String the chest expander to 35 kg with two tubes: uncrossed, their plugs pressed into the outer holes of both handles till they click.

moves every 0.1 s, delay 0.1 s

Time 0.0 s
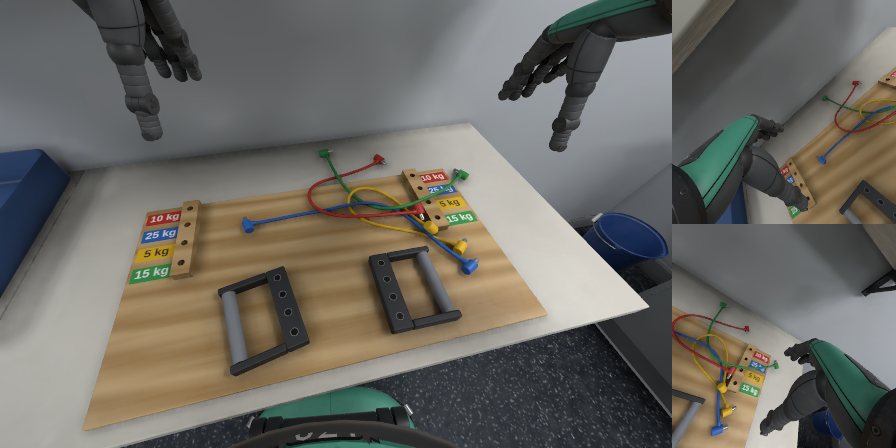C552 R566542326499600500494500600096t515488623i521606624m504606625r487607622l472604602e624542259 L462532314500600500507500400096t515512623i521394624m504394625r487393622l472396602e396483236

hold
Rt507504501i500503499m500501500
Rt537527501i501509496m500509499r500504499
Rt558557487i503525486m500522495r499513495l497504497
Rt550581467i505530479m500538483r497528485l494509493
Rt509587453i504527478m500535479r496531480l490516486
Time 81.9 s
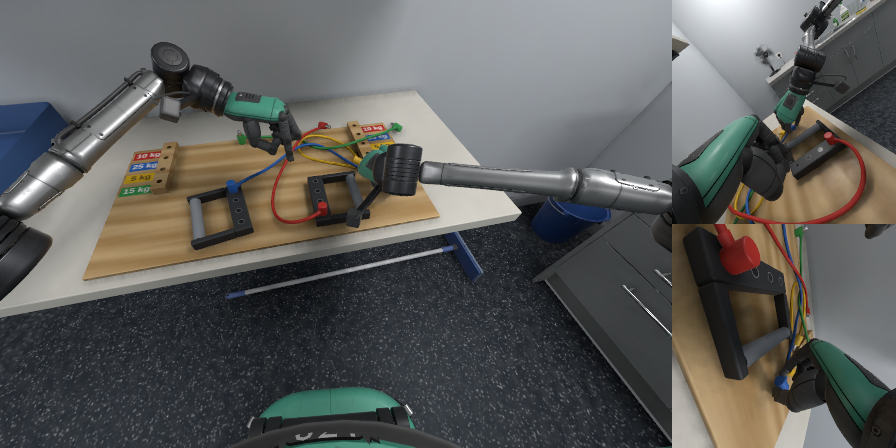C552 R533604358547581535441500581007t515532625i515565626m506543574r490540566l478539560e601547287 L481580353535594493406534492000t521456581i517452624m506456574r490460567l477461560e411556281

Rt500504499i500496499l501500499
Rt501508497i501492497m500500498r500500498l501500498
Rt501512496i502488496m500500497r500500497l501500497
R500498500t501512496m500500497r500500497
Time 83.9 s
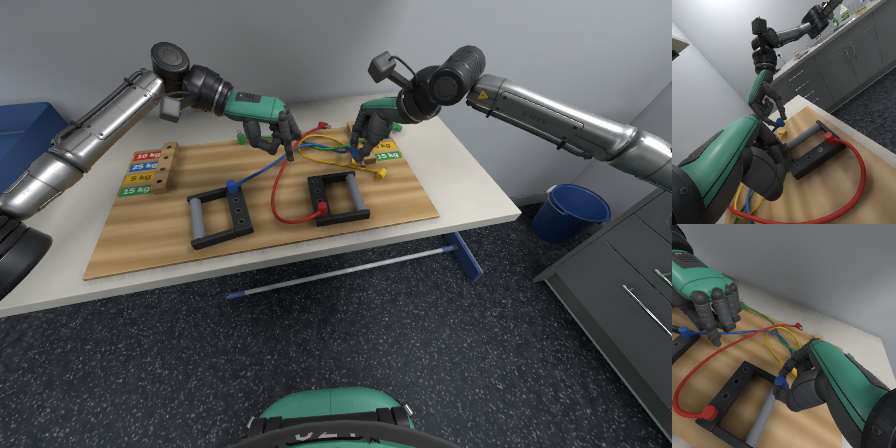C552 R515581359459590488473500596005t515534624i516562625m506545563r490542556l478541551e605547284 L481580353535594493406534492000t521456581i517452624m506456574r490460567l477461560e411556281

R479504500494509526500
R478506500495509526500 L502499500
R475509499496508524500 L510494505
R473511499497507522500 L519490510e515491512
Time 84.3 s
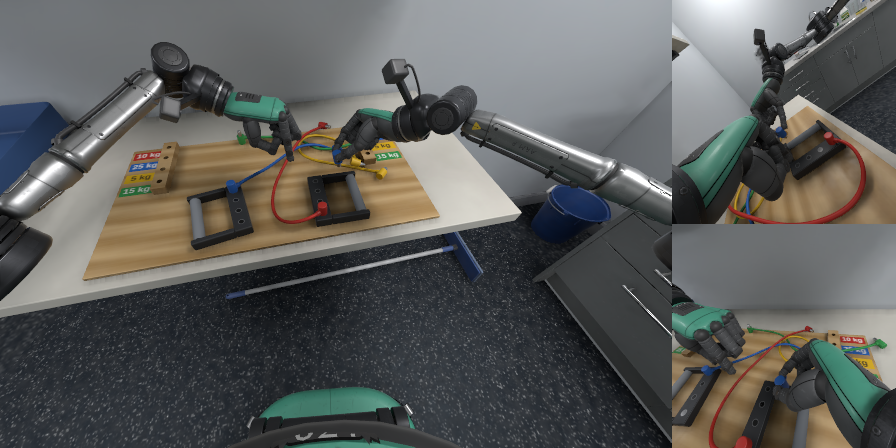C552 R505582359429569489484500599005t515534624i516562625m506545563r490542556l478541551e605555281 L481580353535594493406534492000t521456581i517452624m506456574r490460567l477461560e411556281

R477515500498505514500 L523492512e518491513
R484518500 L519498510e516494510
R490514500 L513502507
R493509499 L507501504
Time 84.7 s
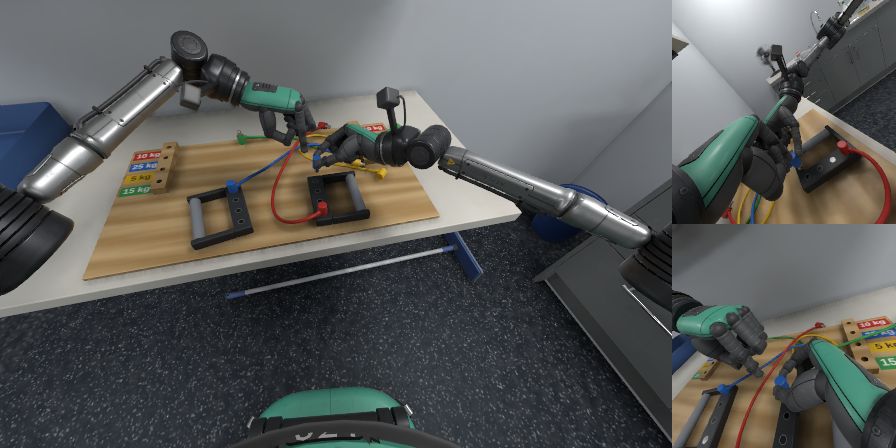C552 R496587359415553492491500600005t515534624i516562625m506545563r490542556l478541551e601562280 L488578357534594493406534492000t521456581i517452624m506456574r490460567l477461560e418554286

R497504500 L504500501
hold
hold
hold
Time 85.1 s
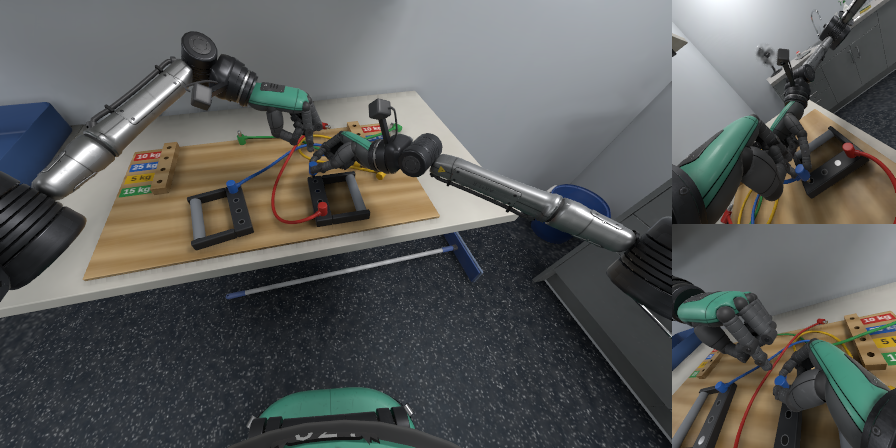C552 R494590359416553492491500600005t515534624i516562625m506545563r490542556l478541551e600564281 L491578358534594493406534492000t521456581i517452624m506456574r490460567l477461560e420553287

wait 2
Rt502512497r500501500
hold
R500498500
hold
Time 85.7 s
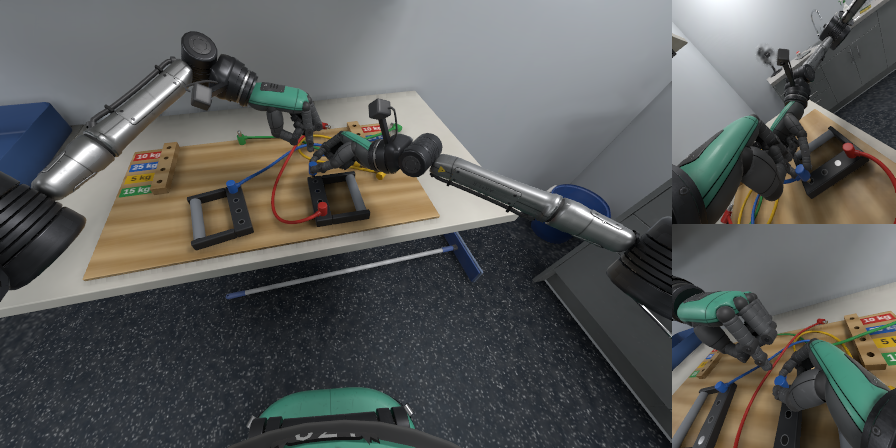C552 R494590359416553492491500600005t515534625i516562625m506545563r490543556l478541551e600564281 L491578358534594493406534492000t521456581i517452624m506456574r490460567l477461560e420554287

hold
R500500499
L500500500
R501501499500501497500 L500502500
R501501500501503492500 L500505501
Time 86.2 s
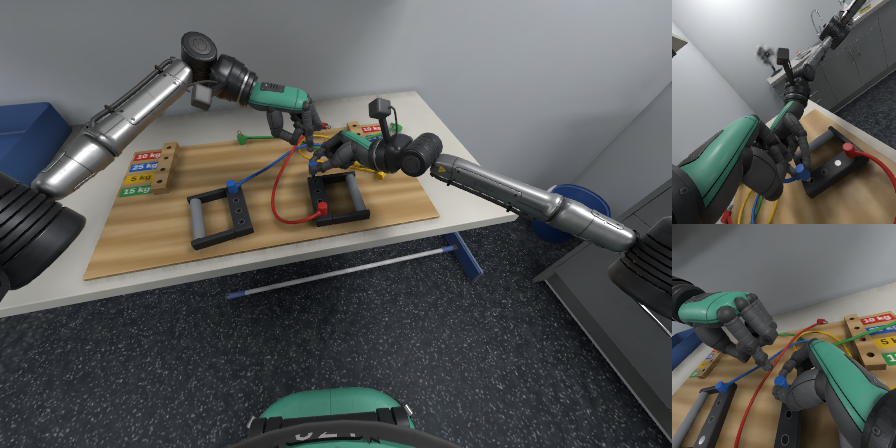C552 R494590359416554493492500600005t516534625i516562625m506545563r490543556l478541551e600564281 L491579358534594493406534492000t521456581i517452624m506456574r490460567l477461560e420554287

R501502501502503491500 L500509501
R500504501501502494500 L501513501
R500506500 L501516501
R500506500 L501517501
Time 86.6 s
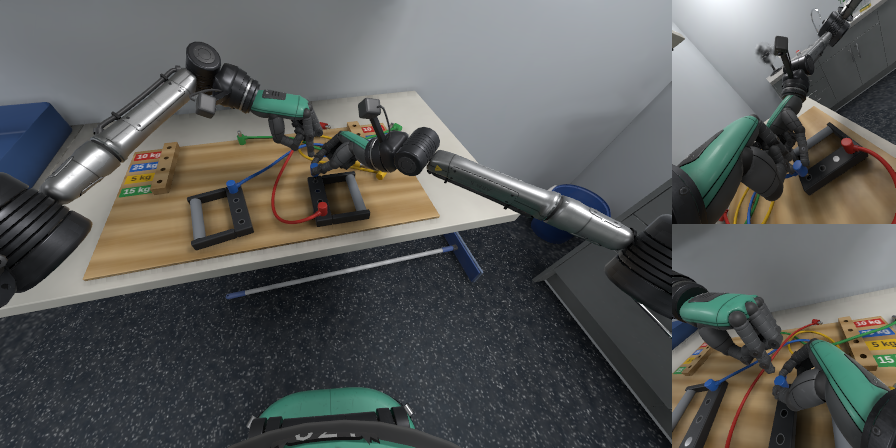C552 R495591359421561496495500600005t516534625i516562625m506545563r490543556l478541551e600564281 L491583359534594493406534492000t521456581i517452624m506456574r490460567l477461560e421555287

R501505500 L500515500
R500505499 L500512499
R500504499 L499507499
hold
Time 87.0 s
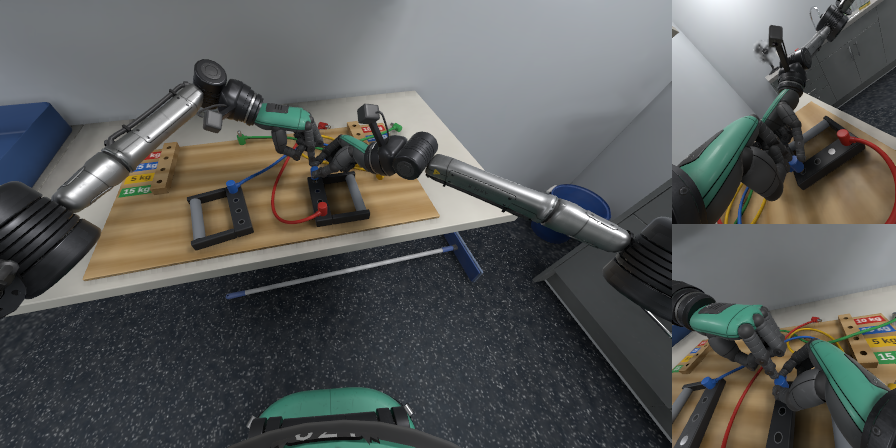C552 R495594359421561496494500600005t516534625i516562625m506545563r490543556l478541551e599564281 L491588359535594493406534492000t521456581i517452624m506456574r490460567l477461560e422557286

R501501500 L500500500
hold
hold
hold
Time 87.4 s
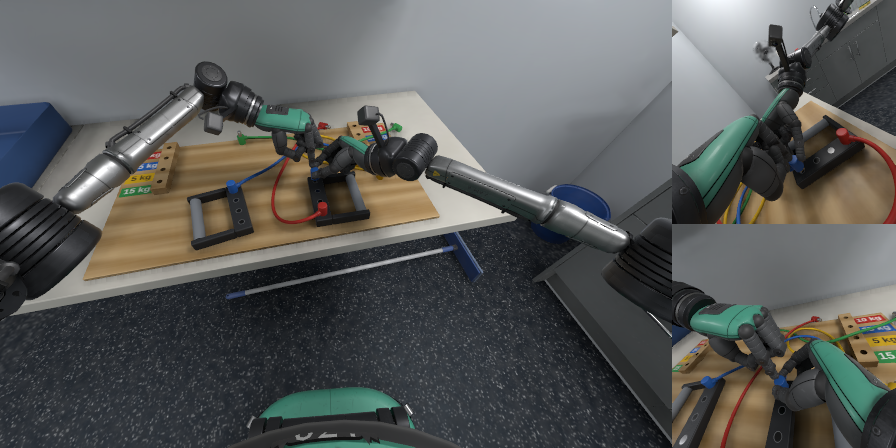C552 R495594359421561496495500600005t516534625i516562625m506545563r490543556l478541551e599565281 L491589359535594493406534492000t521456581i517452624m506456574r490460567l477461560e422558286

R500501500500500501500 L500500500
L501501501
L501503501
R500501500 L501505500
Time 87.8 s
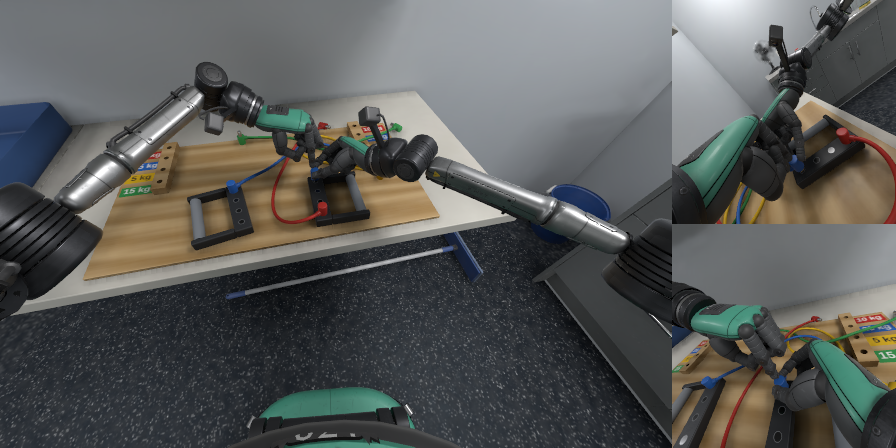C552 R495594359421561496495500600005t516534625i516562625m506545563r490543556l478541551e599565281 L491589359535594493406534492000t521456581i517452624m506456574r490460567l477461560e422558286

R500503500 L500506500
R500504500 L499507500
R500505500 L498507501
R500505500 L498508501
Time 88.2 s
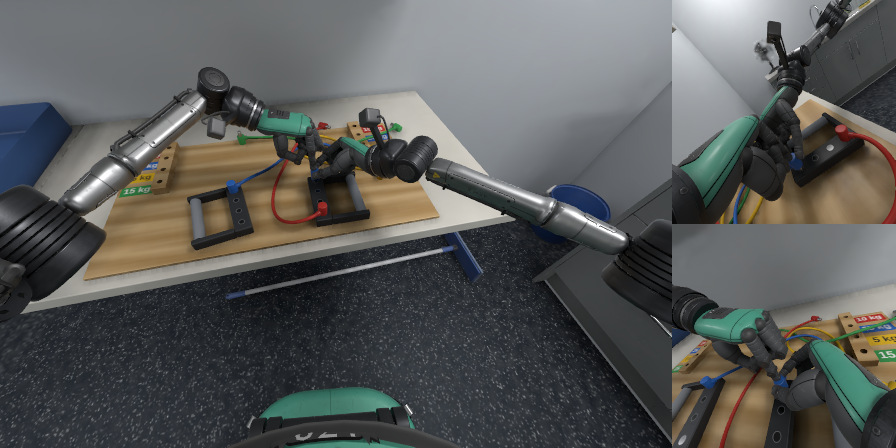C552 R495595359420560496495499600005t517534625i516562625m506545563r490543556l478541551e599565281 L491591359535594493406534492000t521456581i517452625m506456574r490460567l477461560e422559286

R499505500 L498510501
L498510500
R499502500 L497513500
R499502500 L497515501
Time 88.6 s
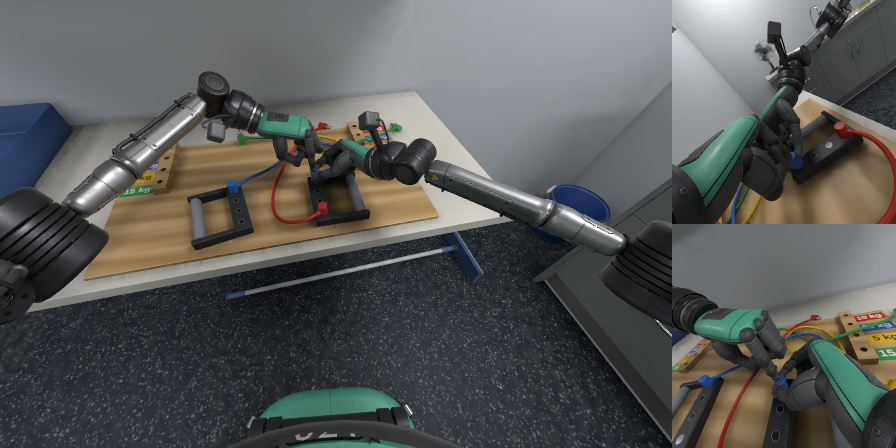C552 R495596360420560496495499600004t517534625i516563625m506545563r490543556l478541551e599565281 L490592360535593494407535492000t521456581i517450625m506456574r490460567l477461560e423559286

L498515501i501503499
Li501505498
R499501501
R500498501500500501500 Li500504499
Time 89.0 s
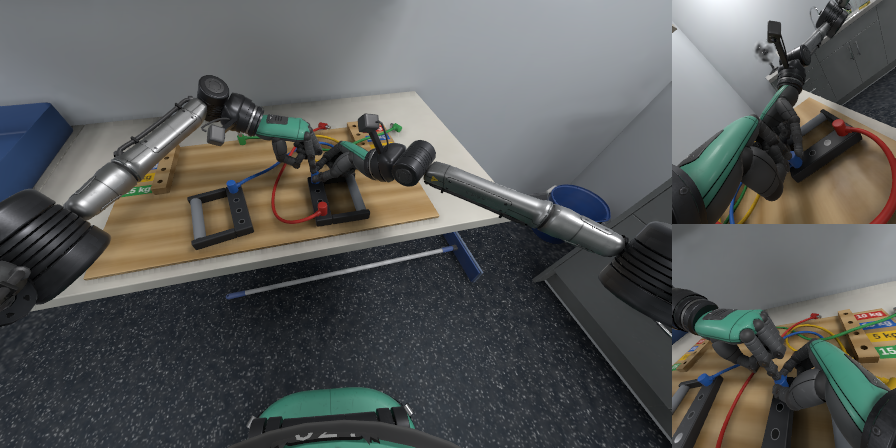C552 R495597359421561496495500600004t516535625i516564625m506545563r490543556l478541551e599566281 L490594360536593493407535492000t521456581i517449625m506456574r490460567l477461560e423560286

Li501509497
hold
Li501506498
L498511501i501506498
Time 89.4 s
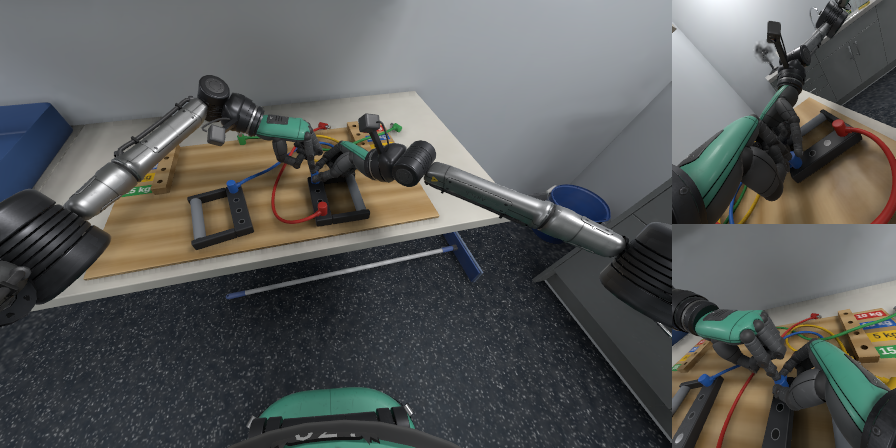C552 R495597359420560496495500600004t516535625i516564625m506545563r490543556l478541551e599566281 L490594360536593493407535493000t521456581i517451625m506456574r490460567l477461560e423560286

Li501506498
R500499501t501505498i501493498
Rt501500500i500499500 Li501507498
Rt500499500i500501500
Rt500499500i500501500 Li501507497
Rt500498500i500502500 Li501508497
Rt500497500i500502500
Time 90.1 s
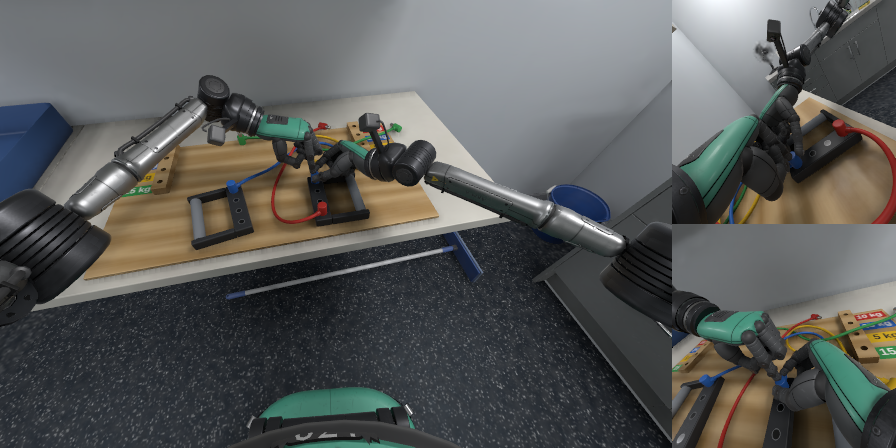C552 R495596359420560496495499600007t516533625i515566626m506545563r490543556l478541551e599566281 L490594360536593494407535493000t521456581i517451625m506456574r490460567l477461560e423560286

Rt500489500i500508500m500499504r500499502l500499501
Ri500507500m500500506r500498506l501498505
Ri500503500m500500506r500499505l500499504 Li501508497
Rt499497500m500500506r500499503l500499503 Li501509497
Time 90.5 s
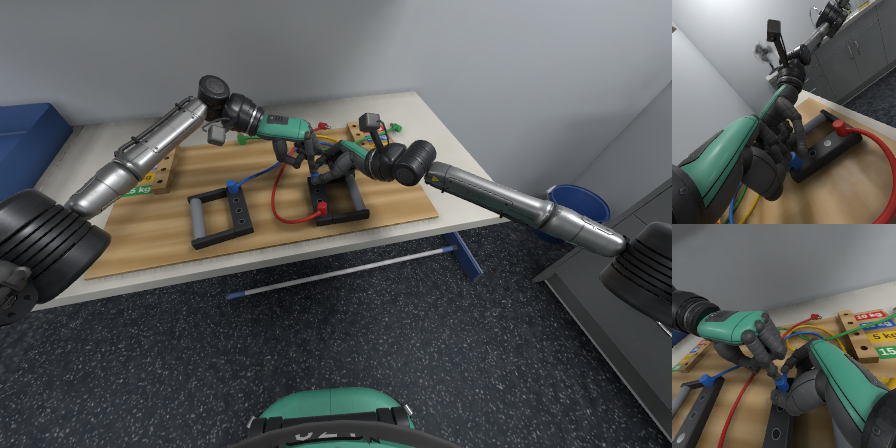C552 R495596359420560496495499600018t516525625i515573626m506544567r490542559l478540553e599566281 L490594360536593494407535493000t521456581i517451625m506456574r490460567l477461560e423560286

Rm500499505r500500502l500500502
Rr500500502
Rm500500502r500500502l501500502
Rr500500502 L497510501
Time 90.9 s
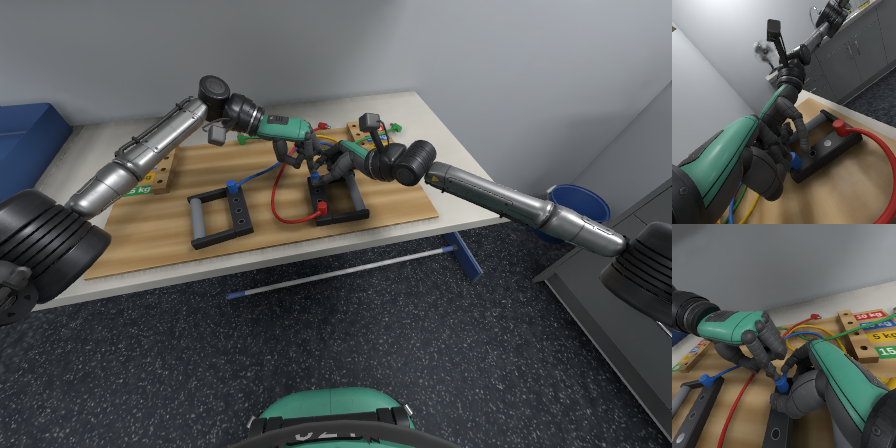C552 R495596359420560496495500600021t515522625i515572626m506543574r490541563l478539558e599566281 L490594360536593494407535492000t521456581i517452624m506456574r490460567l477461560e423560286

Rr500500502l500500502 L498506500
Rl500500502 L500501500
R504496501r500499501 L501495500
R512486501r500499501 L501489499e496493501
R520477500500497497500 L499482499i500501499
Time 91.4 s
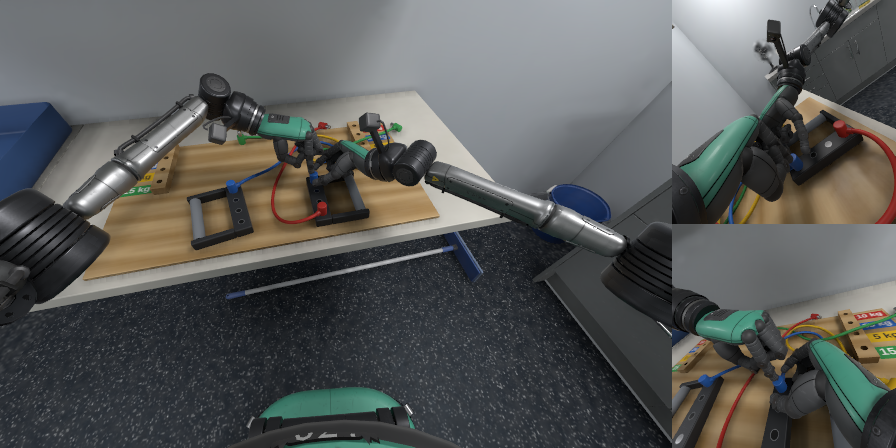C552 R495596359420560496495500600021t515522625i515572626m506543574r490541565l478539560e599565280 L491593359535594493406534492000t521457580i518457623m506456574r490460567l477461560e423559286

R524472498501491491500 L495478499i499497501
R524472496502486487500 L486476500500500499500i499495502
R520474496503483485500 L475472501i499495502
R517477494503483484500 L467472501500501499500i500498501
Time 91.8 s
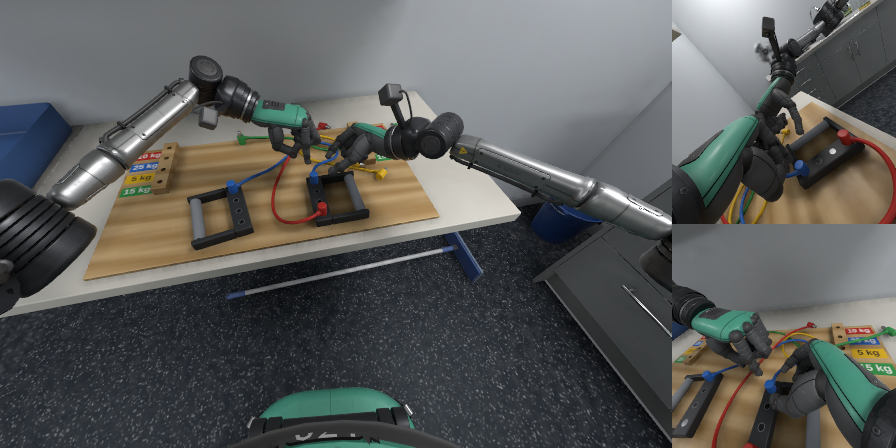C552 R504586359427568489485499599021t515522625i515572626m506543574r490540566l478539560e605556281 L488585359535594494406534492000t521457581i518455624m506456574r490460567l477461560e420556286

R514477493504483485500 L463472501i500499500
R514480493504486487500 L467477501
R512484493503490491500 L476484500
R509489495502493494500 L485491500500500500500i500501500
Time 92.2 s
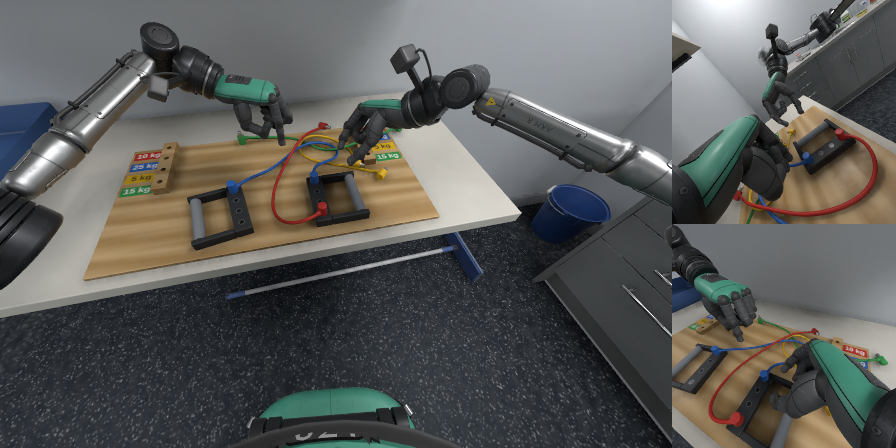C552 R511578356446581479464500593021t515522625i515572626m506543574r490540566l478539560e606549282 L475575360536593494407535493000t521456580i517453624m506456574r490460567l477461560e415552285

R505493497502496497500 L491495500
R502496498501498498500 L495497500i500501500
Li500499500
hold
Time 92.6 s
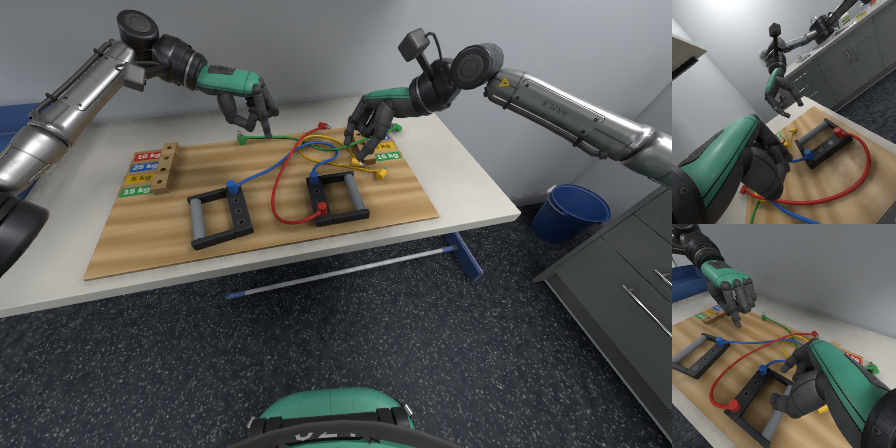C552 R514574354452585478458500591021t515522625i515572626m506543574r490540566l478539560e607547282 L471572360536593494407535493000t521456580i517453624m506456574r490460567l477461560e414550285

hold
Li500498501
Li500498501
hold
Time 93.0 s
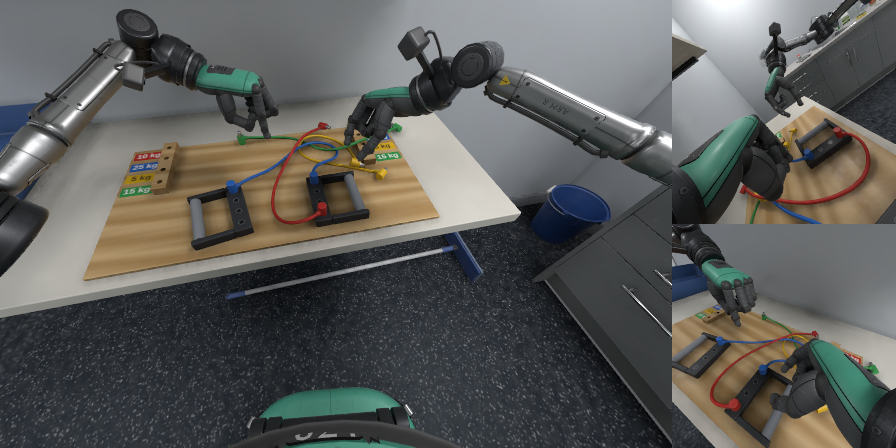C552 R514574354452585478458500591021t515522625i515572626m506543574r490540566l478539560e607547282 L471572360536593493407535493000t521456580i518454624m506456574r490460567l477461560e414550285

Li499499500
hold
hold
B503501506
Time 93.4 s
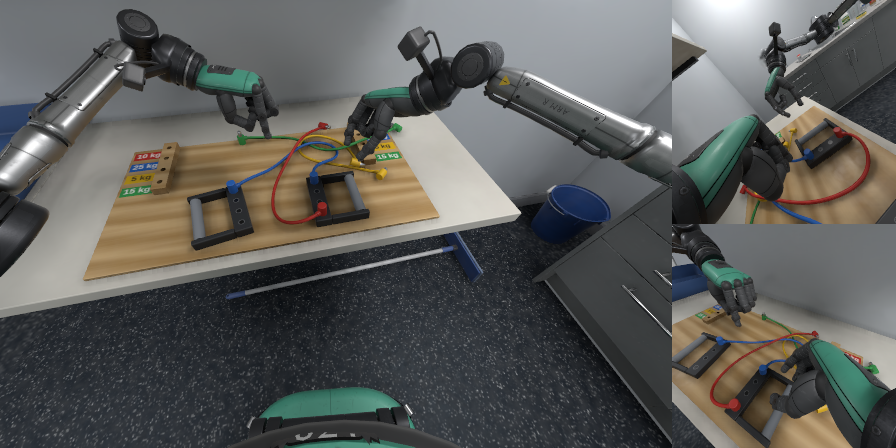C552 R514574354452585478458500591021t515522625i515572626m506543574r490540566l478539560e607547283 L471572360536593493407535493000t521456580i518454624m506456574r490460567l477461560e414550285

B509502516
L499500501i500498501 B517503528
B524505538
B530506547
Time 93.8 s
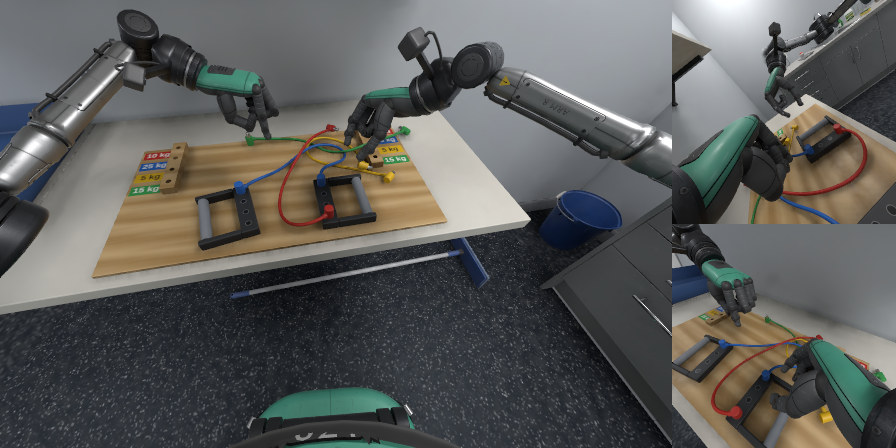C552 R514574354452585478458500591021t515522625i515572626m506543574r490540566l478539560e606547284 L471571360535593494407535493000t521456580i518454624m506456574r490460567l477461560e413551286

B534508554
B536508559
B536509562
B536508561
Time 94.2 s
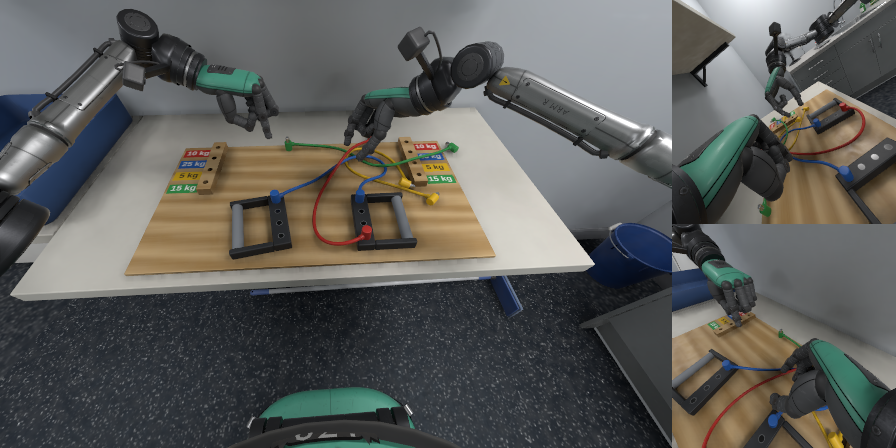C552 R514574354452585478458500591021t515522625i515572626m506543574r490540566l478539560e606547282 L471572360536593493407535493000t521456580i518453624m506456574r490460567l477461560e413550285

B535508558
B532507552
B527506545
B521504535
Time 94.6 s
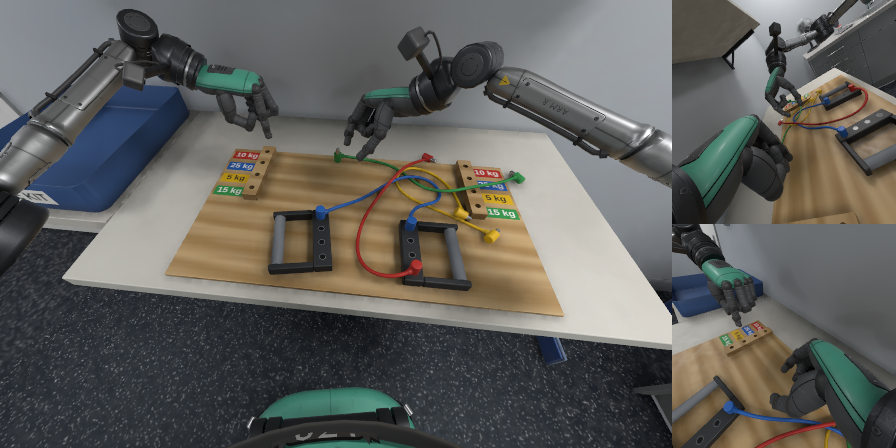C552 R514574354452585478458500591021t515522625i515572626m506543574r490540566l478539560e607547282 L471572360536593493407535493000t521456580i518453624m506456574r490460567l477461560e414550284

B514503524
B507502511
hold
hold
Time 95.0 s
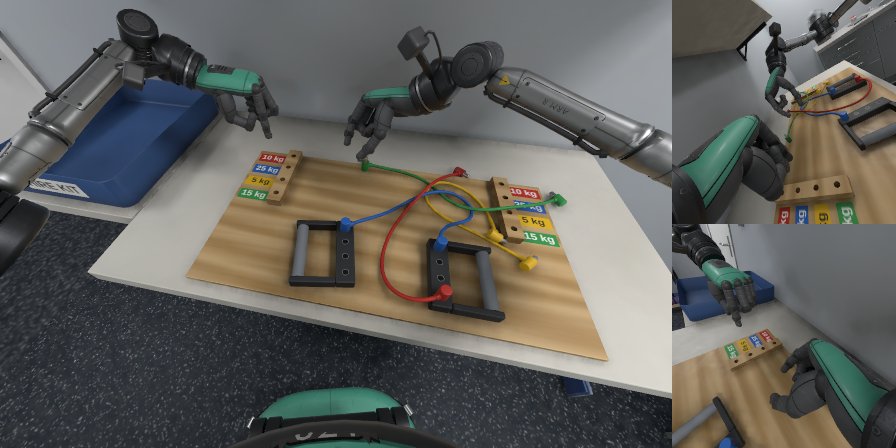C552 R514574354452585477458500591021t515522625i515572626m506543574r490540566l478539560e607547282 L471572360536593493407535493000t521456580i518453624m506456574r490460567l477461560e414550284

R501499499
hold
hold
hold
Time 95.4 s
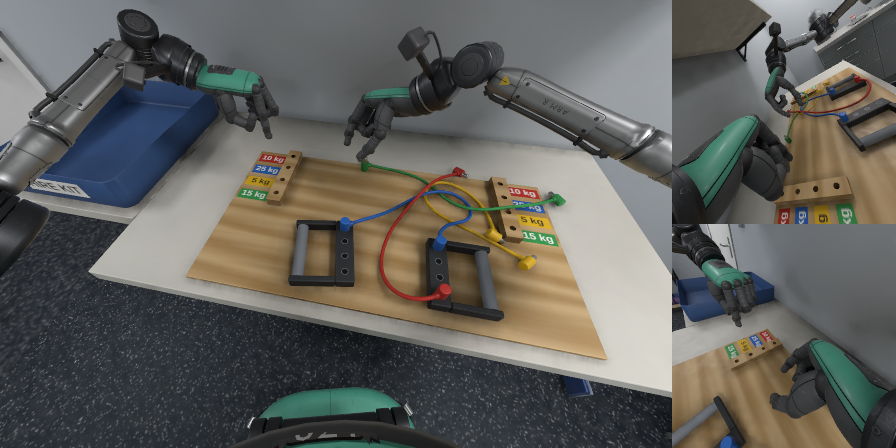C552 R514574354452585478458500591021t515522625i515572626m506543574r490540566l478539560e607547283 L471572360536593493407535493000t521456580i518453624m506456574r490460567l477461560e414550285

hold
hold
R511501503501504498500 L505500492
R521503507502510496500 L510502485
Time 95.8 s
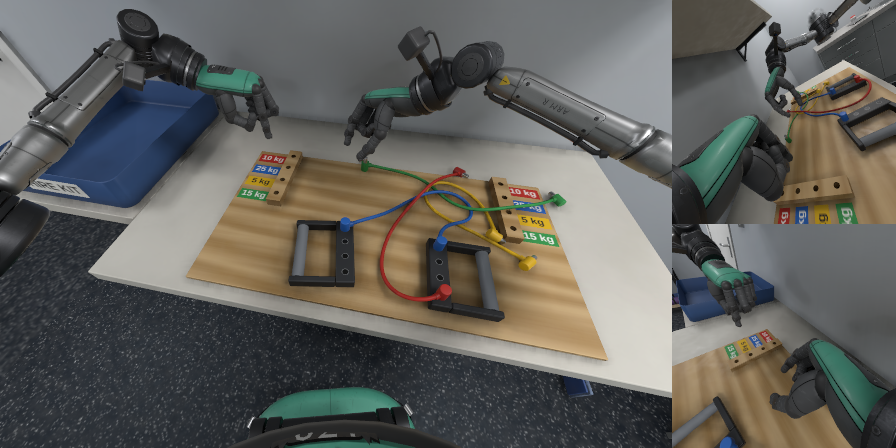C552 R515575354453585479459500591021t515522625i515572626m506543574r490540566l478539560e607547282 L471572359536593494407535493000t521456580i518453624m506456574r490460567l477461560e413551284

R531505511503517492500 L516503476500499500500
R534505511503521490500 L519503470500498500500
R535505512503523488500 L521504466500498500500
R532506511502524488500 L522504466500498500500
